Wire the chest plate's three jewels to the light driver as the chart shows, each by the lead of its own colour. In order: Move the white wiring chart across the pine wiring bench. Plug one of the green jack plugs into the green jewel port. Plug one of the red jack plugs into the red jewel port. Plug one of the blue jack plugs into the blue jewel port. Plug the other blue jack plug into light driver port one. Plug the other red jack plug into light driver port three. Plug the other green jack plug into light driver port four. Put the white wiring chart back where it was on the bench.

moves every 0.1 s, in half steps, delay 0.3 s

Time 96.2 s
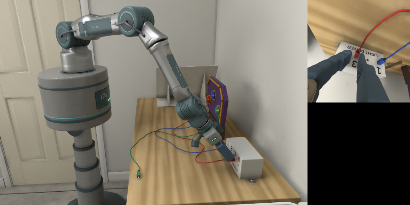C519 R565626454561579504495499600020e479500488

R465468487508534497500
R457474488507536497500
R451480489508536498500
R445488492509536501500
R436496495507536501500
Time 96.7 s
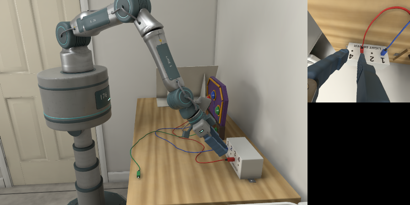C519 R558617450563577491523493597028e477488488

R428506497507536500500
R422514495506538501500
R420518494503538500500
R415522494500538500500
R413524492499538502500
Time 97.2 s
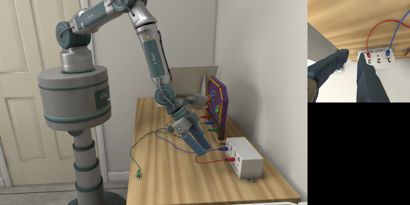C519 R541617448558578475554486583028e474479489

R414524492496538502500
R415522492492536502500
R418520496491536505500
R420516499489538506500
R423514501487538506500
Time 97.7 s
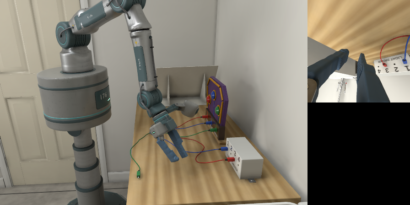C519 R518623445545578457579487559028e473479488

R426512501488536504500
R427512502488536505500
R429514505486536505500
R433516507487534503500
R438516508489532502500
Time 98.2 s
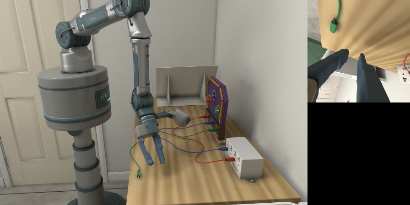C519 R497628444524575438595495531028e476484489

R453514506492526503500
R467510506494516502500
R484504503496508502500
R492500502498504500500
R500498502
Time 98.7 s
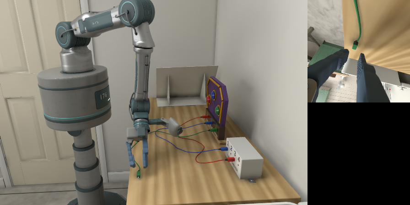C519 R481632446503569428600500504028e480492492

R500498502
hold
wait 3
R498500502
R498504504500502500500
R500506504
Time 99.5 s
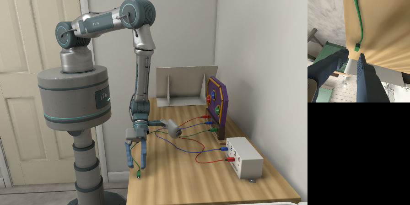C519 R480633446501568427600500501028e481494492

R500506504500502500500
R498508502
R498508502
R498508502
R500508502
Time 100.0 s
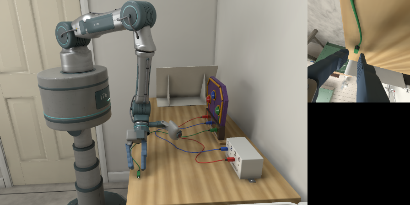C519 R480635446499568427600500499028e482495492

R500506502
R498506502
R498506502
R498504502
R500504502
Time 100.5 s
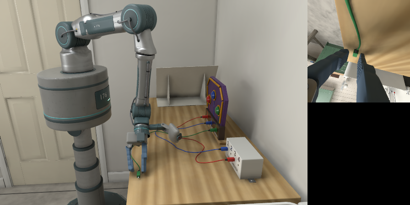C519 R480638446499568427600500499028e482498492

R500506502
R498498502
hold
hold
hold
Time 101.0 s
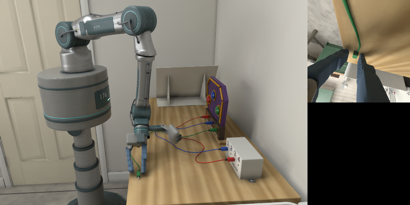C519 R480639446499568427600500499028e482500492

hold
hold
R494496502
R492496502498500500472
R494496502
R496498504500500500500
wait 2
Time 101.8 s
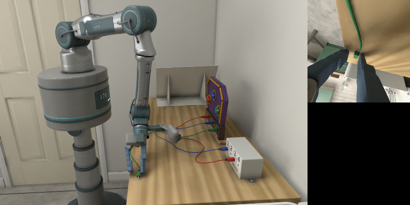C519 R479638446499568427600500499028e482499492

hold
hold
hold
hold
hold
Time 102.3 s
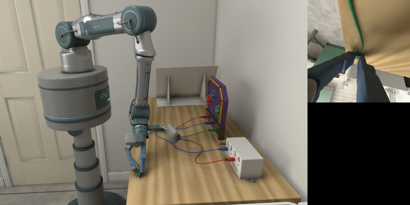C519 R478638446499568427600500499011e482499492

R500498502
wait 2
R506486500500496500500
R518474498500492500500
R536470495502482498500
R554472492502472498500
R565474492502466498500
R569476495502462496500
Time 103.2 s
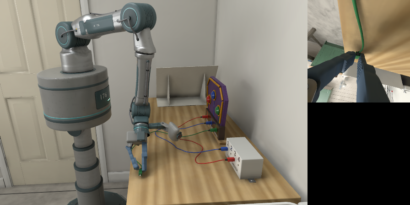C519 R481635446503568427600500504011e482497492

R570478497503460496500
R568478499501462496500
R569478501501462496500
R567480504501462498500
R565480503501462498500
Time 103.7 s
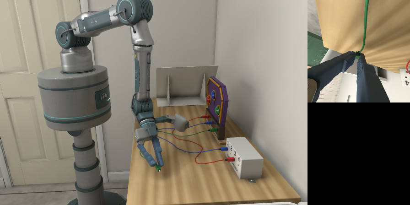C519 R500630443527569433593498536011e478490490

R563482502502460496500
R563484501500460496500
R562486499501462496500
R561488500500462497500
R561488501500460497500
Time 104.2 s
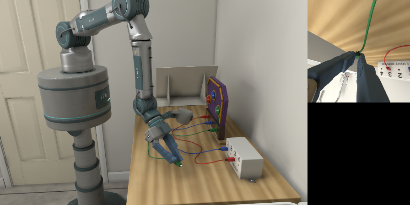C519 R518625444550569448575496566011e475487487

R561490502500460497500
R561490501502462499500
R561488502500462500500
R562486504497462499500
R564486505496462500500
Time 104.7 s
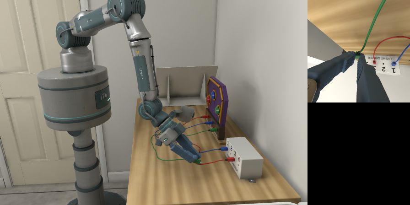C519 R535623443567567469546495589011e472488483

R562486504496462500500
R562486504496464501500
R556486503496468501500
R543488503496476500500
R526492503498484500500
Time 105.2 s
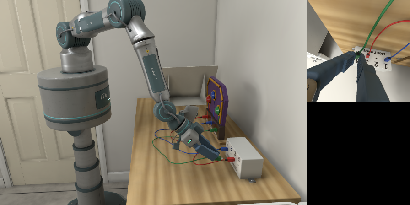C519 R553620444574567492512498599011e471492481

R512494502498490500500
R504494502
R500496502500500500500
hold
hold
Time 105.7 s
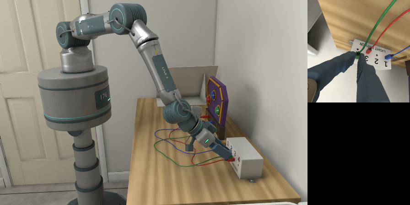C519 R561619444573568504495500600011e472498481

hold
hold
hold
hold
R498496504
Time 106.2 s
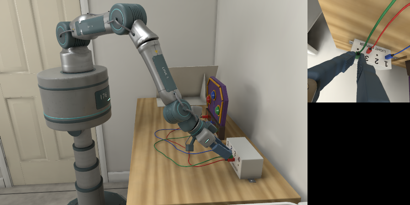C519 R562619444573568504495500600011e473498481

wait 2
R500508504
R500522504
R502534506
R506536504
R508530505
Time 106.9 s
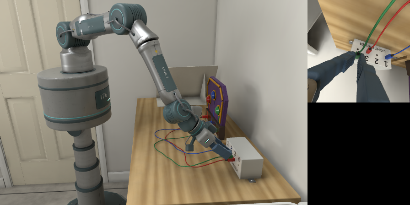C519 R562620444573568504495500600011e473498481

R508518505
R506506504
hold
R498496502500498500500
hold
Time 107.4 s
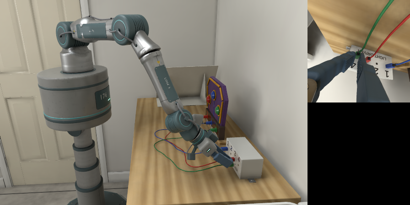C519 R563629445573568504495500600011e474507481

hold
R500498504
R504498504
R508498505
R510498505
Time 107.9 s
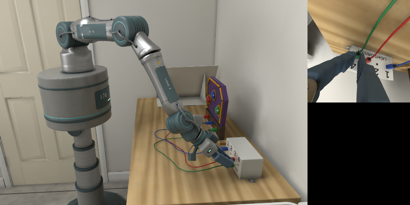C519 R564629445573568504494500600011e474508481

R508498505
R508496503
R510496503
R512496503
R514496503
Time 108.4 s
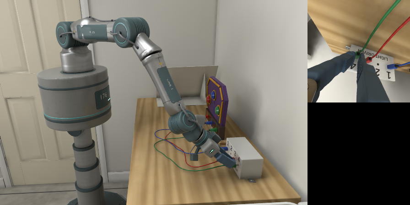C519 R566629445573568504494500600011e475509481

R516496503
R518496501498500498500
R520496501
R518496501
R500496504500500498500
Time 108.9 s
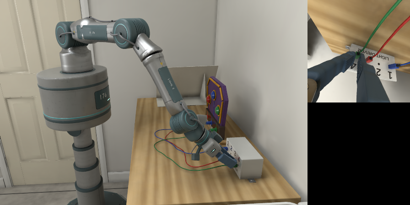C519 R567629445573569504495499600010e475510482

hold
hold
R500498504
hold
hold
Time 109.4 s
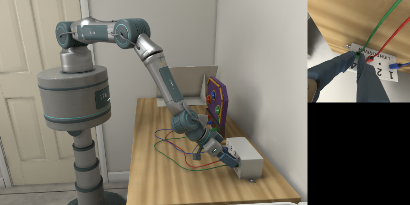C519 R568629445573568504495500600011e476510482

R498498504
R496498504
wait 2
R496498506500500500510
R496498506500500500509
hold
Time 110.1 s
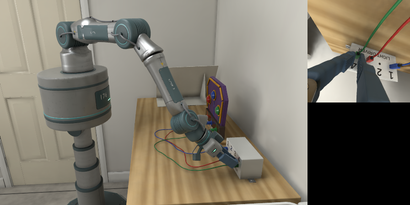C519 R568629445573568504495500600011e475510482

R498494502
hold
hold
hold
hold
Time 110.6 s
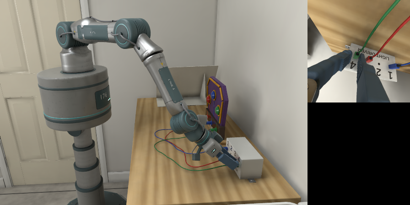C519 R568629445573568504495500600020e475510482

hold
R493486507
R487476515
R488466525500500502500
R491462539502500502513
R494454554504502504500
R492450568504502506500
R489444580502502508500
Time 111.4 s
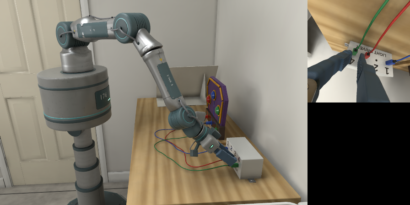C519 R566625448573568504495500600020e475504483

R485444590502500508500
R481444594504500508500
R480448596504500508500
R478450599502502510500
R478454601502502510500
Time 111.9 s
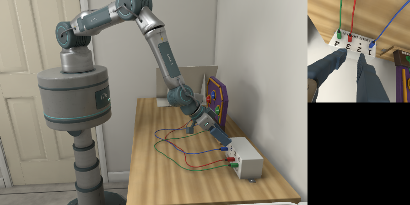C519 R563612465569572504497498600033e478484492

R479456603502500510500
R480460603501500510500
R481464603501500510500
R482468605500500508500
R486472607500500508500
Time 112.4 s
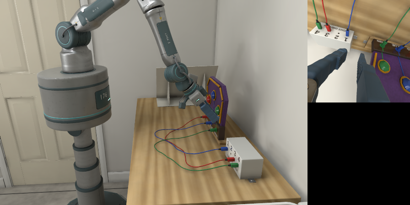C519 R558599491563577504499495600033e478464508

R490474607500500508500
R494476609500498508500
R496478608500498506500
R496482608502500506500
R495484606502500506500
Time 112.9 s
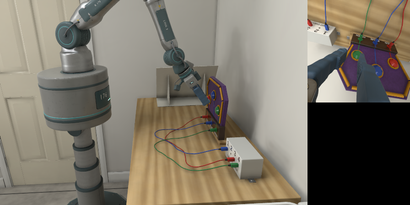C519 R555591519557582503501496600033e478452528

R496484606502500506500
R497484608503500508500
R497486608505500508500
R496486609505498508500
R493486609505498508500
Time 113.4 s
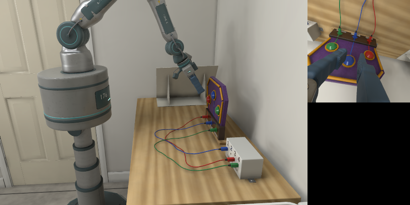C519 R554587547552586504501495600033e476447547

R492484609507500509500
R489482610509500509500
R489480612509498511500
R487480615512496513500
R490478615514496512500
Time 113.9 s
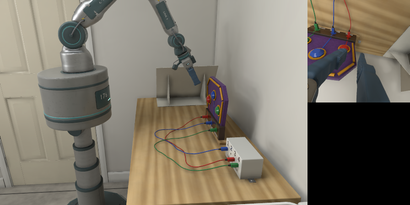C519 R554583576544589508502491600033e474445562

R491474611514496514500
R492474607517494515500
R491474607521492516500
R490474608524492518500
R490476610524490520500
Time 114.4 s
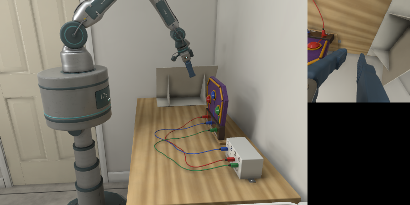C519 R552579606534593517502481598033e471445575

R491480608525488521500
R489484599526488523500
R490490586523488522500
R491494561518490517500
R492498538513494512500
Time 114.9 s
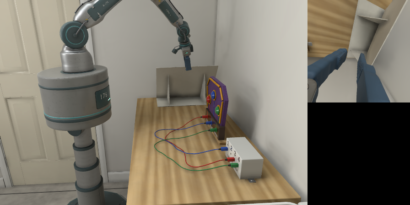C519 R550573636515592537499463593033e473451582

R493498518509496504500
R497498507504498501500
hold
hold
hold
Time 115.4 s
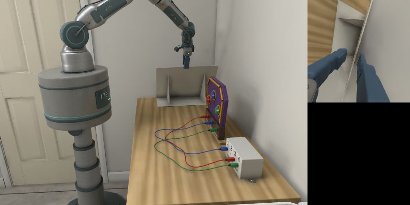C519 R548572651500587549499451587033e478459586

hold
hold
R497496496
R497496493
hold
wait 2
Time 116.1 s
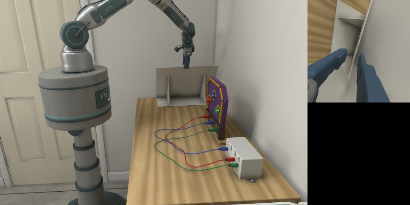C519 R548573651499587550499450587033e478460586

R495508507
R496522513502500500500
R497536517
R497540517
R498534511
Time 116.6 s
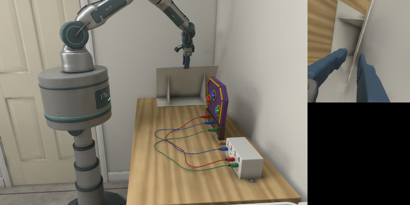C519 R548573651499587550499450587033e478460586

R496522503
R495510497
hold
hold
R498498498500500500467
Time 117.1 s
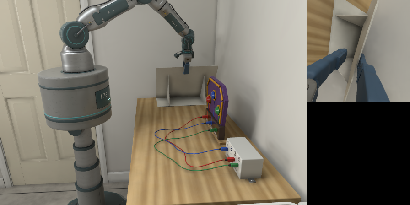C519 R548583654499586550499450586033e481467589

hold
hold
hold
hold
hold
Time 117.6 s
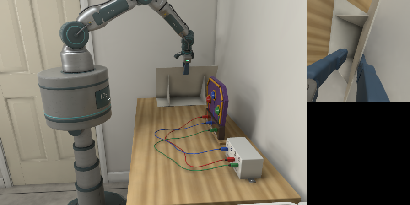C519 R548583654499586550499450586025e481467589

hold
hold
R497478496
R497456496
R496428499502500500500
R491416494502498500500
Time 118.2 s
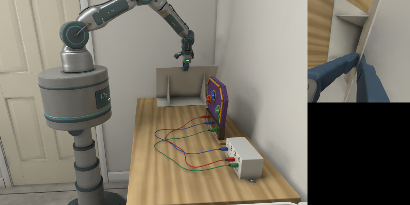C519 R548583654499586550499450586002e481467589

R485422466502490500500
R478442437502480500500
R477466417502474500500
R476484410502470500500
R476494405500468500500
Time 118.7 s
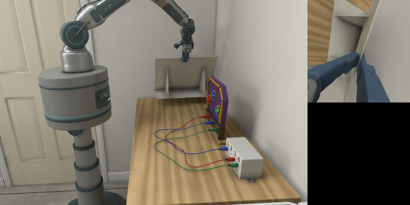C519 R546566650496587550494450586002e476457586

R478496404500468500500
R480496405500468500500
R482496405500468500500
R481498405500468500500
R481498404502470500500
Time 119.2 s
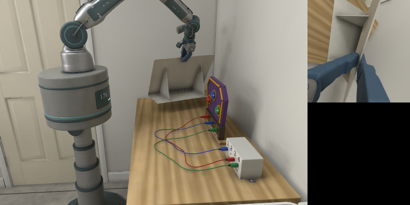C519 R540563625482586547470449581002e477451574

R482496406502470501500
R482496406500468500500
R482498407500466500500
R483498408500468500500
R483498408500468500500
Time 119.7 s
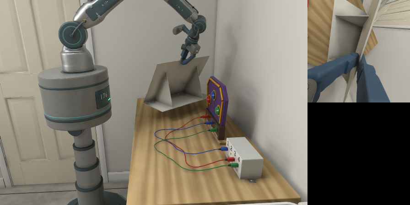C519 R536563600469586540447449568002e479451563

R483496408500468500500
R483496408500468503500
R485498409501468501500
R485498411500468500500
R485498410500468500500
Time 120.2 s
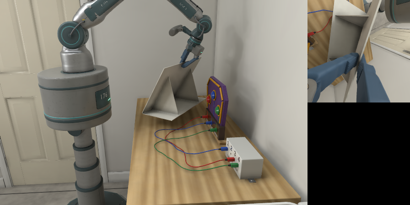C519 R532563576459586529429450549002e480451555

R483496409500468500500
R485498411501468502500
R486498410499468503500
R486502413499468503500
R490510413500470500500
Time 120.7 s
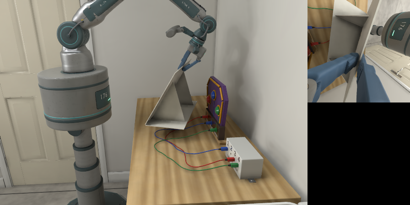C519 R529563552452587515417450525002e481452547

R493524419500472500500
R497550444500480500500
R501568473500490502500
R500562492500496502500
R500540498
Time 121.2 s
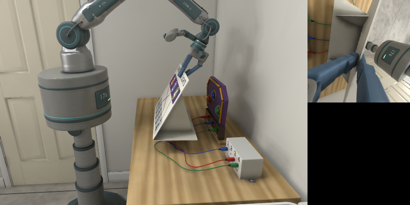C519 R526567530450586501414450502002e482454540

R496516501
hold
hold
hold
hold
